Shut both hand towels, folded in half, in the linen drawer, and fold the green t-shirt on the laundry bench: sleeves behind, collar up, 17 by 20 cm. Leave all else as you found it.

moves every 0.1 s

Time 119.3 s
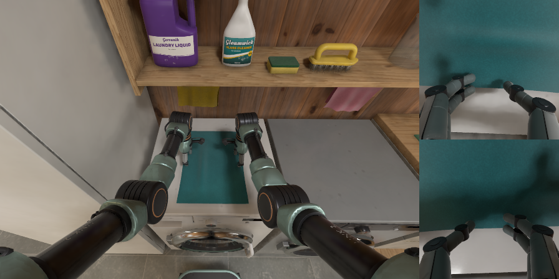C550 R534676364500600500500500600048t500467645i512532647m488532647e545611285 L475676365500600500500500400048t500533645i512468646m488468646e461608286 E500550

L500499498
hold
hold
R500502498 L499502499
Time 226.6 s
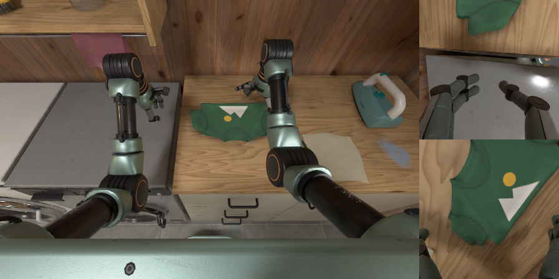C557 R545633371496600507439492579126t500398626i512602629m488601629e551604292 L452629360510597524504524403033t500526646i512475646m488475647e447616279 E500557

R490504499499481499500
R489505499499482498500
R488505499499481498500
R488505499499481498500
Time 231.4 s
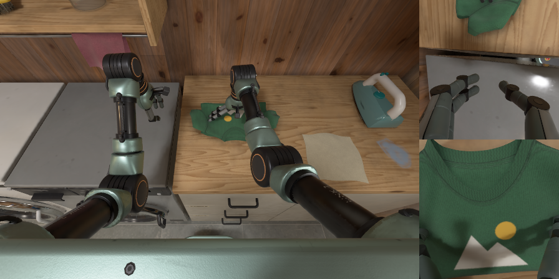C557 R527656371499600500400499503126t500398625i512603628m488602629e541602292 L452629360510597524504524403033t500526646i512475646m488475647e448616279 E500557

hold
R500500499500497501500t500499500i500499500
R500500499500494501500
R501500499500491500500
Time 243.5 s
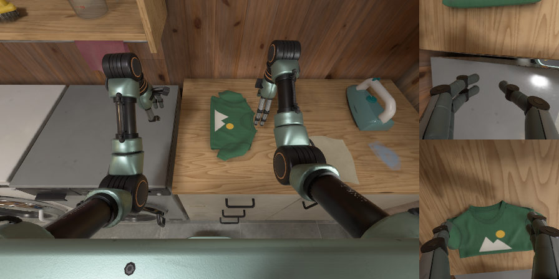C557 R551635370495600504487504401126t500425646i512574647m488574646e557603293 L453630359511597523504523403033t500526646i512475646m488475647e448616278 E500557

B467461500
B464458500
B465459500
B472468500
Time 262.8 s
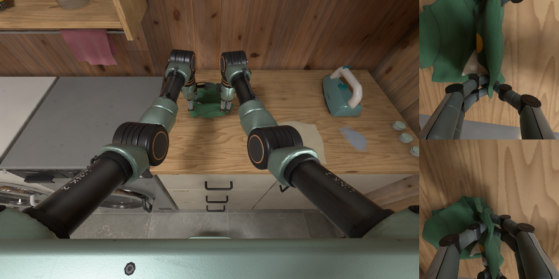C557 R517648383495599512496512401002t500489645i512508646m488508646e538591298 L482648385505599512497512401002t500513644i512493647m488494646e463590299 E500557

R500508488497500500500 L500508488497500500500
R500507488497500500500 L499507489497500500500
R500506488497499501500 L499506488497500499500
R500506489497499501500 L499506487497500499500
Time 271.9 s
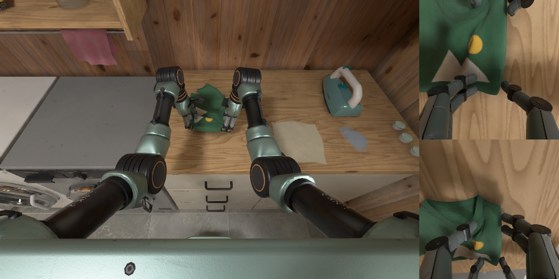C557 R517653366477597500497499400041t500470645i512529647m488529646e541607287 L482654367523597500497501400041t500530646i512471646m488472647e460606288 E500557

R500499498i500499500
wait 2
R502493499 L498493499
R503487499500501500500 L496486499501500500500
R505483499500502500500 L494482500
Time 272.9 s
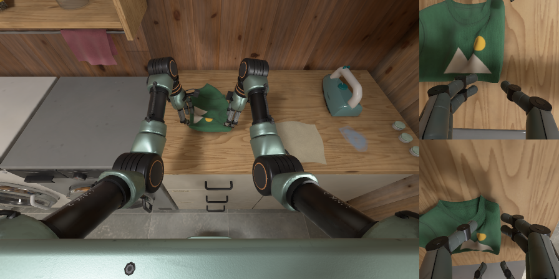C557 R520646366476597501493499400040t500471645i512528647m488528646e543606288 L479646368524597502497503400040t500529646i512472646m488472647e458606289 E500557

R512490502500503498500 L488488499502499502500
R514492502500502496500 L486489498503498503500
R516492502501502496500 L484489498503498504500
R517493503501502496500 L483490498503499504500
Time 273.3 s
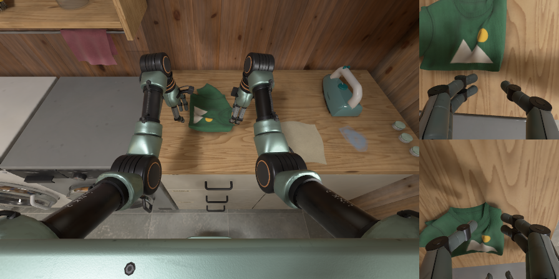C557 R527642368481598503490501401040t500471645i512528647m488528646e545606289 L472640368520598506499507400040t500529646i512472646m488472647e456607288 E500557

R519494504501503496500 L482490498503499504500
R520495504500502496500 L481493498502498504500
R521495505500502496500 L479494498502498503500
R520496505500502496500 L479495498503498503500
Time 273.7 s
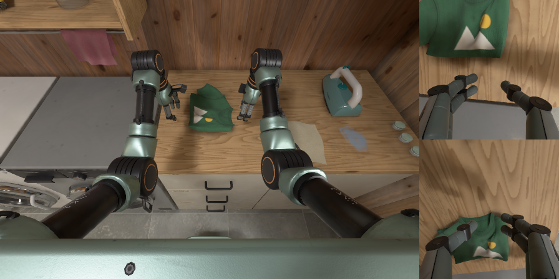C557 R534640370486599504487502401040t500471645i512528647m488528646e549605291 L466638367515598510501510400040t500529646i512472646m488472647e453608287 E500557

R519497504501502496500 L480496497503499503500
R519497504501502497500 L481497497502499503500
R515498503501502498500 L485498497501499502500
R510499502 L490499498
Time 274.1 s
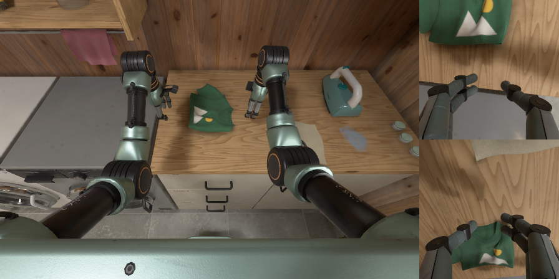C557 R542639372491599505484503401040t500471645i512528647m488528646e552604293 L457637367511598514502513401040t500529646i512472646m488472647e449610285 E500557

R504500500500500499500 L497499499501500501500
hold
L501499498500500500500
hold
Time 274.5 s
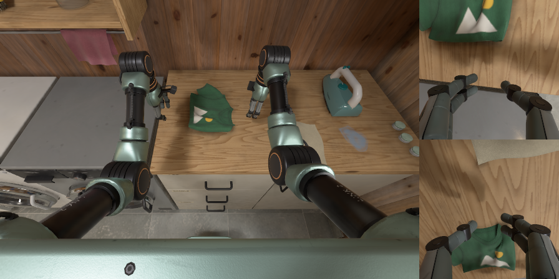C557 R543639373491600505484504401040t500471645i512528647m488528646e553603293 L456637367510598514502514401040t500529646i512472646m488472647e449611285 E500557

hold
hold
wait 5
B505507500
B513519500
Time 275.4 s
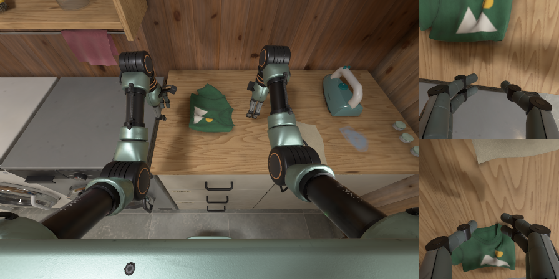C557 R543639373491599505484504401040t500471645i512528647m488528646e552604293 L455636367510599514502514401040t500529646i512472646m488472647e448611286 E500557

R498499500 L498500501 B523532500
B529540501
B532545502
B529542501
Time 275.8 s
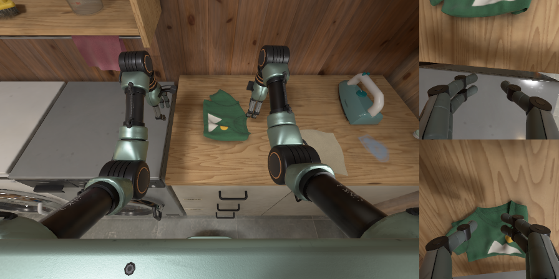C557 R543639373492600505484503401040t500471645i512528647m488528646e556603291 L456637367510599514502513401040t500529646i512472646m488472647e452610283 E500557

L502497496 B524534501
B514520500
hold
hold
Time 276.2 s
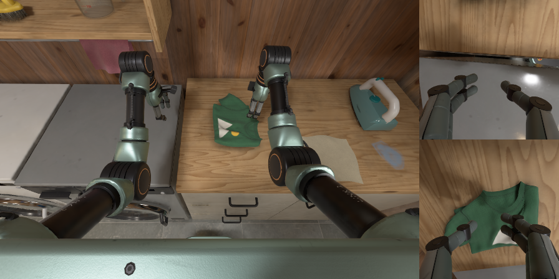C557 R544639372492600505484503401040t500471645i512528647m488528646e554604292 L457637366511598514502514401040t500529646i512472646m488472647e451611284 E500557

hold
hold
hold
hold
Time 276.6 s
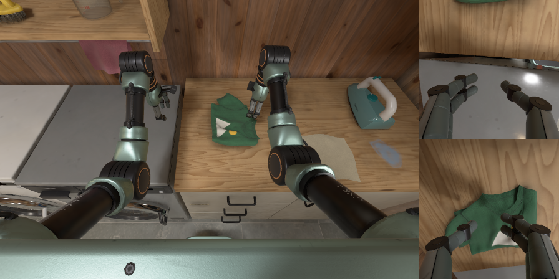C557 R543639373491600505484503401040t500471645i512528647m488528646e553603293 L456637367510599514502514401040t500529646i512472646m488472647e449610285 E500557

hold
hold
hold
hold
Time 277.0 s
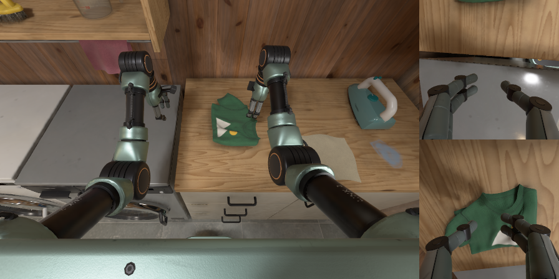C557 R543639373491600505484504401040t500471645i512528647m488528646e552604293 L456636367510599514502514401040t500529646i512472646m488472647e449611285 E500557

R500499499499508500500t500497500i500504500m500504500
R499499499499515501500t500488500i500512500m500512500
R499499499499518501500t500480500i500520500m500520500
R499500499499518501500t500474500i500525500m500526500
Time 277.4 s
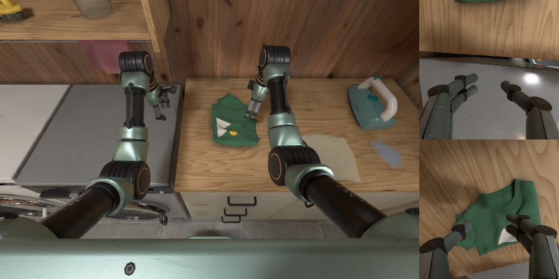C557 R543639372491599505468502405060t500461646i512538647m488537647e553604293 L456637367510599514502514401040t500529646i512472646m488472647e449611285 E500557

R499500498498519501500t500472500i500528500m500528500
R498500498498518501500t500471500i500528500m500527500
R498500499498518500500t500482500m500516500
R497500499498518500500t500491499m500511499
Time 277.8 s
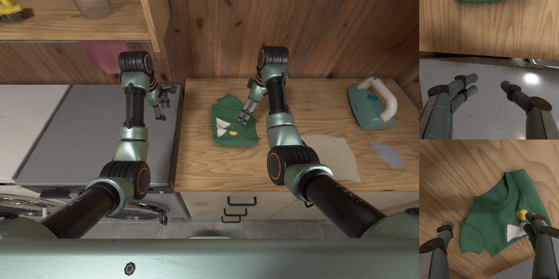C557 R542640373492600504441499419126t500426646i512573647m488571647e552603293 L456636367510599514502514401040t500529646i512472646m488472647e449611285 E500557

R497500499498518500500t500497499
R497500498499518501500t500499500
R497501498499517500500t500499500
R497501498498518500500
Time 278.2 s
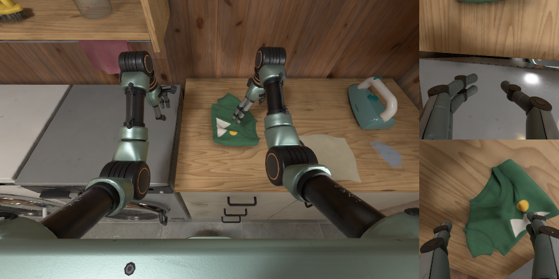C557 R541640372493600504423497437126t500425646i512574647m488574646e551603293 L456636367510599514502514401040t500529646i512472646m488472647e449611285 E500557

R496501499498518500500
R496501499498518500500
R496501498499518500500
R496501498499518500500
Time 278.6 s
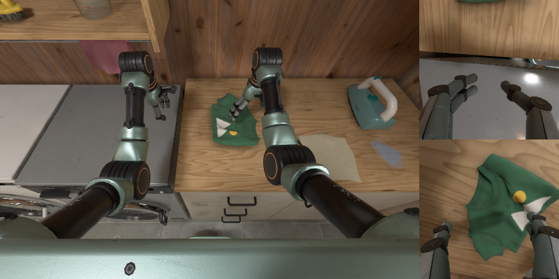C557 R540641372494600503409496459126t500425646i512574647m488574646e550603293 L456637367510599514502514401040t500529646i512472646m488472647e449611285 E500557

R496502498498518500500
R496502498498518500500
R495501498499517500500
R495501498499517500500
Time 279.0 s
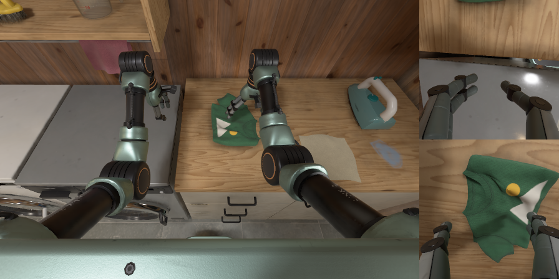C557 R538642372494600502402495481126t500425646i512574647m488574646e548603293 L456637367510599514502514401040t500529646i512472646m488472647e449611285 E500557

R495501498498518500500
R495502498498518500500
R495502499499518499500
R496502498499517499500
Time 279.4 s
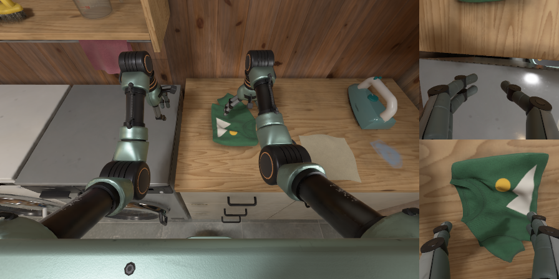C557 R536643372496600501401496510126t500425646i512574647m488574646e546602293 L456637367510599514502514401040t500529646i512472646m488472647e449611285 E500557

R496501498499518499500
R495501498499518500500
R495501499499518500500
R495502498499518499500
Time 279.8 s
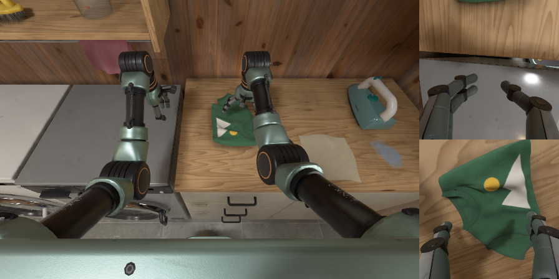C557 R534644371497600500407497536126t500425646i512574647m488574646e545602293 L456636367510599514502514401040t500529646i512472646m488472647e449611285 E500557

R496502498499517499500
R495502498499517499500
R496501499499518500500
R496501498499518500500
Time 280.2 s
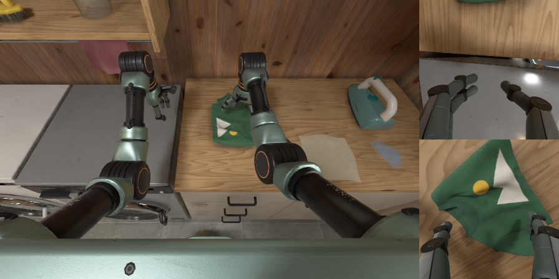C557 R532646371498600499419498558126t500425646i512574647m488574646e544601293 L456637367510599514502514401040t500529646i512472646m488472647e449611285 E500557

R496501498499518499500
R496501498499518499500
R496500498499518499500
R497501498499518499500
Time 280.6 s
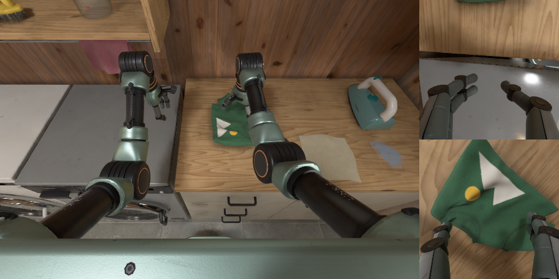C557 R530646371499600498437501577126t500425646i512574647m488574646e543600294 L456637367510599514502514401040t500529646i512472646m488472647e449611285 E500557

R497501498500518499500
R497501498500518499500
R497501498500518500500
R498500499500518500500
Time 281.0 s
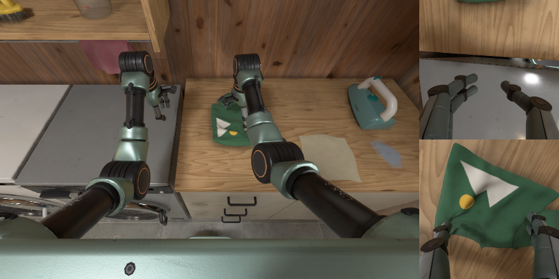C557 R529647371500600498456502590126t500425646i512574647m488574646e542600293 L456637367510599514502514401040t500529646i512472646m488472647e449611285 E500557

R498500499500518499500
R498500499499517499500
R499500498499518499500
R500499498500518500500
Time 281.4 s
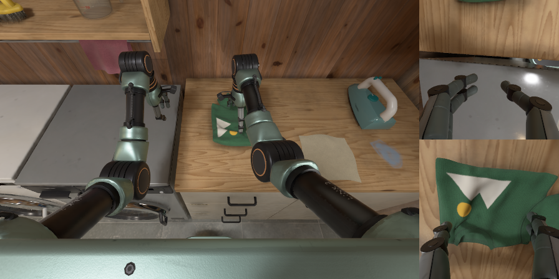C557 R528648371500600497484503599126t500425646i512574647m488574646e541599294 L456637367510599514502514401040t500529646i512472646m488472647e449611285 E500557

R499499499501518500500
R500499499500517499500
R500499498500510499500
R500499499500504500500
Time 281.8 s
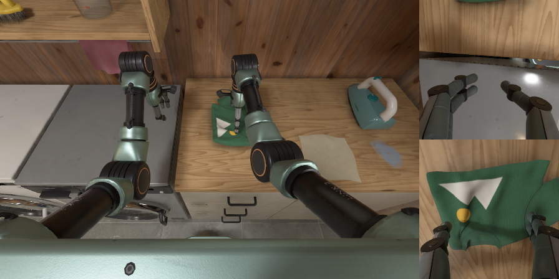C557 R528648371500600497503503600126t500425646i512574647m488574646e541599294 L456636367510599514502514401040t500529646i512472646m488472647e449611285 E500557

hold
hold
hold
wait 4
R500502498
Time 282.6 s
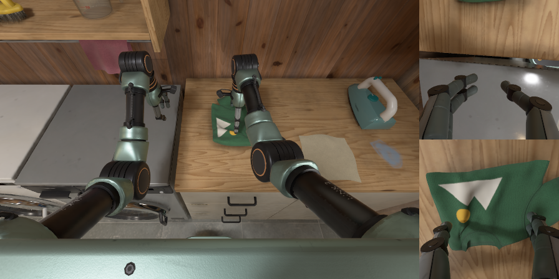C557 R528648371500600497503503600126t500425646i512574647m488574646e541599294 L456637367510599514502514401040t500529646i512472646m488472647e449611285 E500557

R500506498
R500509498501500500500
R501510498
R501511498
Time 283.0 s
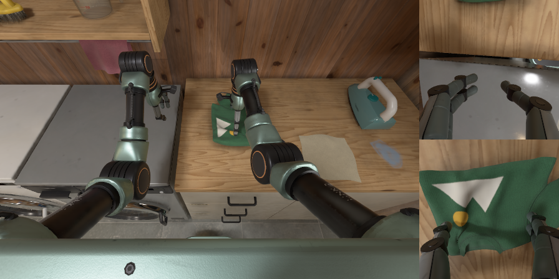C557 R528652371500600498503502600126t500425646i512574647m488574646e541600293 L456637367510599514502514401040t500529646i512472646m488472647e449611285 E500557

R501511498
R500510499
R500508499501500500500
hold
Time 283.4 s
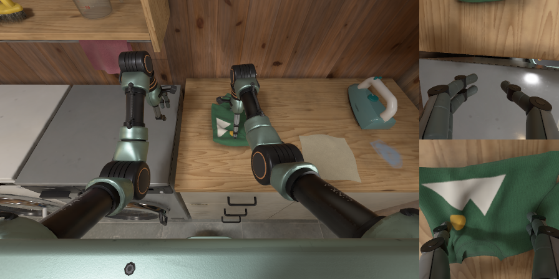C557 R528656370500600498503502600126t500425646i512574647m488574646e542601293 L456637367510599514502514401040t500529646i512472646m488472647e449611285 E500557

R500501498
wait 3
R501499499
R501500499
hold
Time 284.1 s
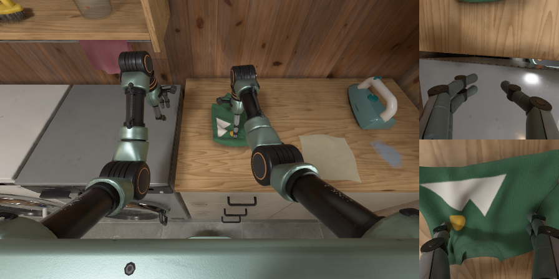C557 R528657371500600498503502600126t500425646i512574647m488574646e542601292 L456637367510599514502514401040t500529646i512472646m488472647e449611285 E500557

R500501498
hold
hold
R500500499
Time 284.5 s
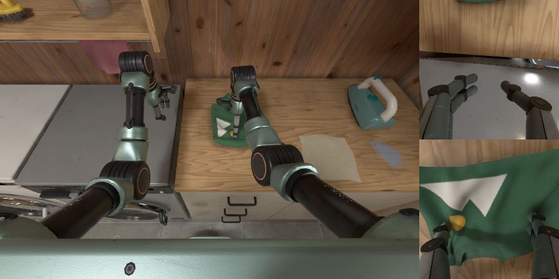C557 R528657370500600498503502600126t500425646i512574647m488574646e542601292 L456637367510599514502514401040t500529646i512472646m488472647e449611285 E500557

hold
R501500499t500501499
R501500499
R501501499
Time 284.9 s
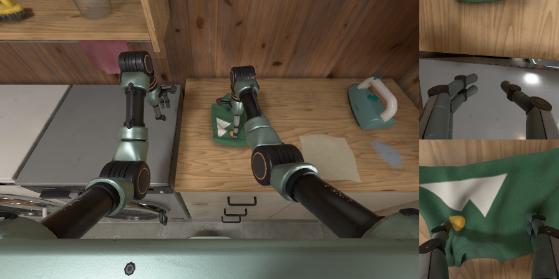C557 R528658371500600498503502600126t500425645i512574647m488574646e542601293 L456637367510599514502514401040t500529646i512472646m488472647e449611285 E500557

hold
Rt500501501
hold
Ri500501499
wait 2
R500500498t500502501
hold
R500501499
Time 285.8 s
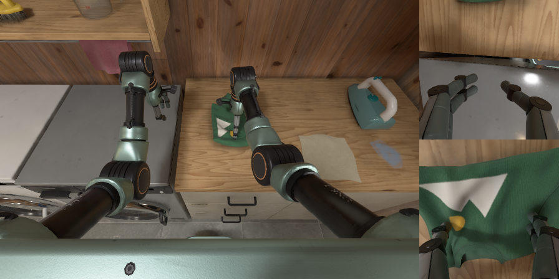C557 R528658370500600498503502600126t500425645i512574646m488574646e542601293 L456637367510599514502514401040t500529646i512472646m488472647e449611285 E500557

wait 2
Rt500502501
Ri500499501
R501501498
R501501498500498500500
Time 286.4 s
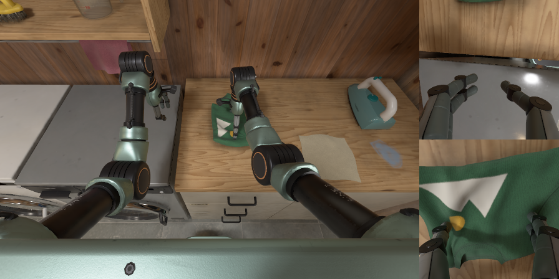C557 R528658371500600498503502600126t500425645i512574647m488574646e542601293 L456637367510599514502514401040t500529646i512472646m488472647e449611285 E500557

R500501499500495500500
R500501499501492500500t500502501
R500501499501490500500
R501501498500489500500
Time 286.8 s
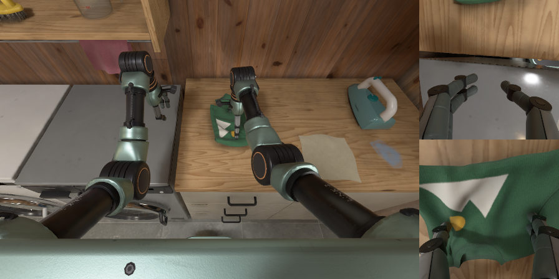C557 R528658371500600498494502600126t500425645i512574647m488574646e542601293 L456637367510598514502514401040t500529646i512472646m488472647e449611285 E500557

R501501498500488500500
R501501499501488500500m500499501
R501501499501487500500t500502501
R501501498500486500500
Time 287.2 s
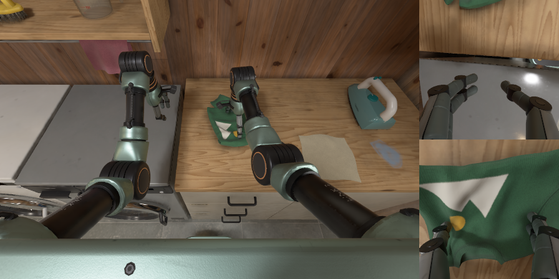C557 R528658371501600498475502597126t500425646i512574647m488574647e542601293 L456636367510598514502514401040t500529646i512472646m488472647e449611286 E500557

R501501498500486500500i500499500
R500502499501486500500
R500502499501485500500
R500501498500485500500
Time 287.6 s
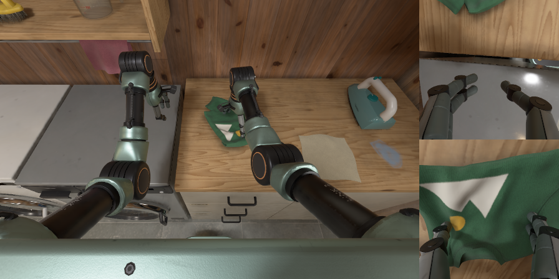C557 R528658371501600499456502590126t500425646i512574647m488574647e541601293 L456636367510598514502514401040t500529646i512472646m488472647e449611286 E500557

R501501498500485500500
R501501499500484501500m500499500
R500501499501484501500
R500501498501484500500
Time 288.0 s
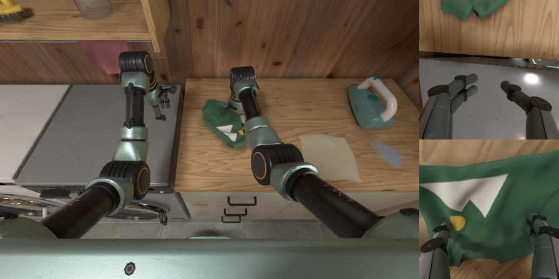C557 R528658371501600499438501579126t500425646i512574647m488573647e542601293 L456637367510599514502514401040t500529646i512472646m488472647e449611285 E500557

R500502498500483500500
R500501498500483500500
R501501499500484501500
R500501499501484501500
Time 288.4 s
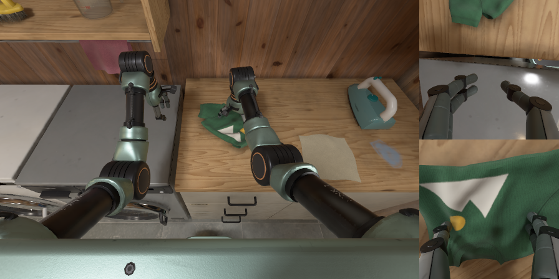C557 R528658371502600499424502565126t500425646i512574647m488573647e541601293 L456636367510598514502514401040t500529646i512472646m488472647e449611286 E500557

R500501499501484500500m500500499
R500501498500484500500
R500501498500485501500
R500501499500485501500m500501500
